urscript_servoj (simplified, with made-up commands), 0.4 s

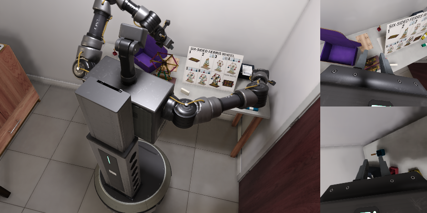R joints 88 46 -112 57 -26 -12 7, 784 -538 70, 74 -17 -65, -68 -20 -71, 30. L joints 134 9 -113 120 -59 -7 2, 530 38 279, 58 -15 -80, -30 -95 -4, 34. Torso joints 561. Base. Camera -501 -404 1174, 54 25 -80, 47 -88 5
right: servoj([1.5373, 0.7944, -1.9633, 0.9963, -0.4454, -0.2096, 0.1142])
right: rq_move(186)
left: servoj([2.3305, 0.1547, -1.9677, 2.0859, -1.0340, -0.1193, 0.0335])
left: rq_move(176)
set_torso([0.561])
set_base([0.000, 0.000, 0.0000])

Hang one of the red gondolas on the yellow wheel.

right: servoj([1.5363, 0.7933, -1.9634, 0.9950, -0.4452, -0.2093, 0.1143])
left: servoj([2.1311, 0.2946, -2.0421, 1.8116, -0.7933, -0.1121, -0.6629])
set_base([0.000, 0.000, -0.0001])
